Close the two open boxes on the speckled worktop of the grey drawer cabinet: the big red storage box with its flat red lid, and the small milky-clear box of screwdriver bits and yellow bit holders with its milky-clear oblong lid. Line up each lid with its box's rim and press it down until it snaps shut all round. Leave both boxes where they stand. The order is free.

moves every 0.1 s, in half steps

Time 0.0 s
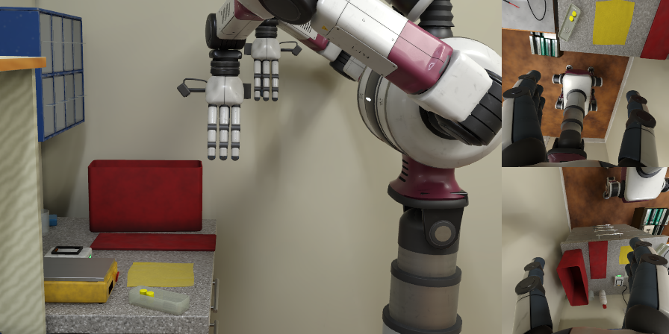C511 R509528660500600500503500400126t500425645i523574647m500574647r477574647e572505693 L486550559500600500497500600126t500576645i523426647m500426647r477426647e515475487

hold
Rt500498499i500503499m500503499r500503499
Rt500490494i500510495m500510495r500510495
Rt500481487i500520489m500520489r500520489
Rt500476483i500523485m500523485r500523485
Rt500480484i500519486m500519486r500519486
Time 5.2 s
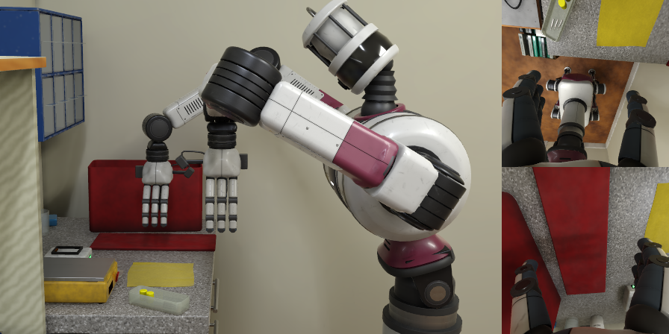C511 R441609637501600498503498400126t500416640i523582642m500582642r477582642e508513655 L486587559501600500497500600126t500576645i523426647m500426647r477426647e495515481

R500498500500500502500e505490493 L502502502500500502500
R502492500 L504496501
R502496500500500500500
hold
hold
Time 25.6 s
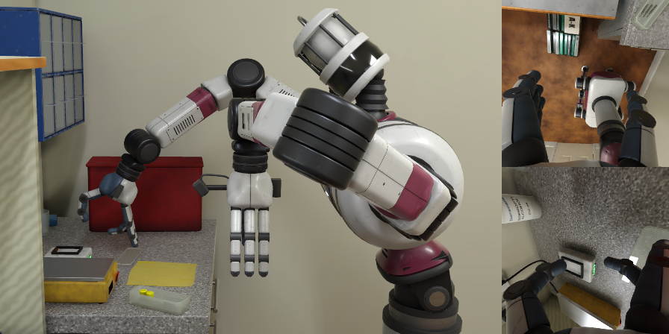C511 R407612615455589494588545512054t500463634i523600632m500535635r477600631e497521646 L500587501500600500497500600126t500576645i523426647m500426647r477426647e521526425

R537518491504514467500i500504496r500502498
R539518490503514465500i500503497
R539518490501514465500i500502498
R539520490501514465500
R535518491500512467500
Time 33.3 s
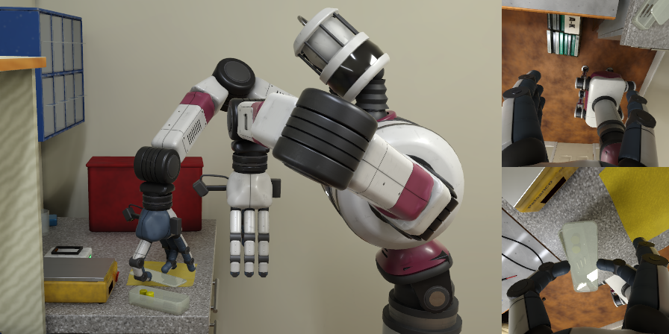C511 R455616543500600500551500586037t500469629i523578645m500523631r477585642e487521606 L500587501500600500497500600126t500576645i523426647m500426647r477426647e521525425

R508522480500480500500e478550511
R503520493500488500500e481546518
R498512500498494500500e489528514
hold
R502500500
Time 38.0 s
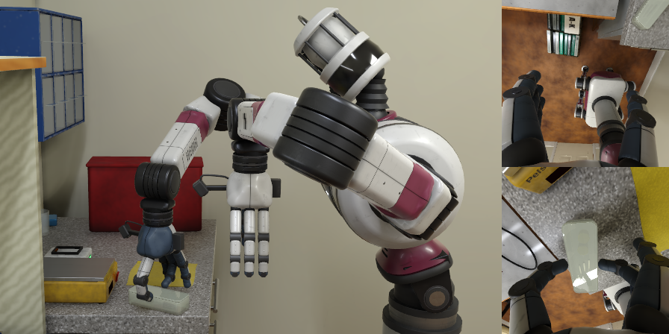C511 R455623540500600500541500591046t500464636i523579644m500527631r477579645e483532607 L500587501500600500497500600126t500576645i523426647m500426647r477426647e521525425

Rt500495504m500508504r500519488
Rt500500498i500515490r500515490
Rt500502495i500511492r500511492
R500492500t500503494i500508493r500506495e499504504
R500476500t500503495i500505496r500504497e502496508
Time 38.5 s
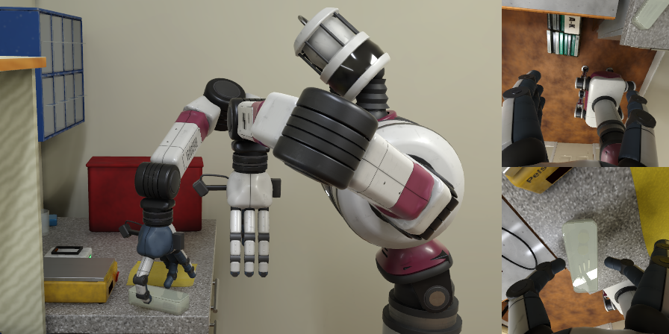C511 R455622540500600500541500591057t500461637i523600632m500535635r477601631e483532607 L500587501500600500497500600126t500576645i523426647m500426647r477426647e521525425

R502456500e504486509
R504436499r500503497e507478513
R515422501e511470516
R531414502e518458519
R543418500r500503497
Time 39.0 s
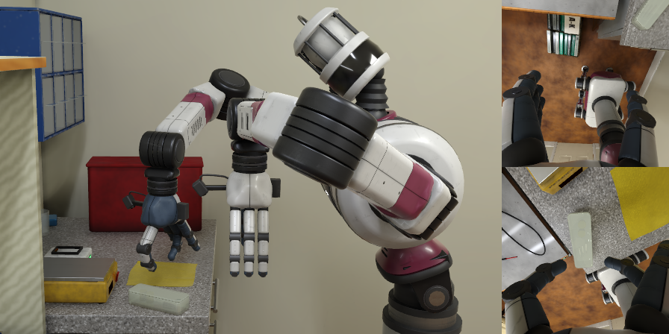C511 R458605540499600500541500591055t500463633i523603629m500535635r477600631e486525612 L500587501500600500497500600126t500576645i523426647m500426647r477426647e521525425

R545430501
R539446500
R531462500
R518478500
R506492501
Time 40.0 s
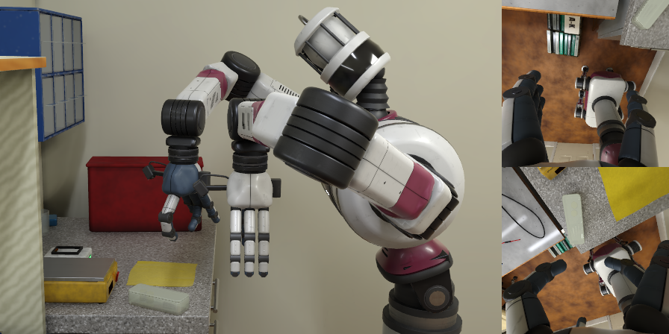C511 R467592540500600500541500591055t500463633i523603629m500535635r477600631e490516615 L500587501500600500497500600126t500576645i523426647m500426647r477426647e521525425

hold
hold
hold
hold
hold
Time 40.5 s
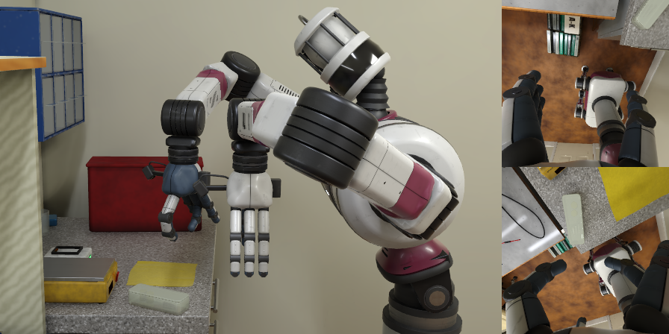C511 R467592540500600500541500591055t500463633i523603629m500535635r477600631e490516615 L500587501500600500497500600126t500576645i523426647m500426647r477426647e521525425

done
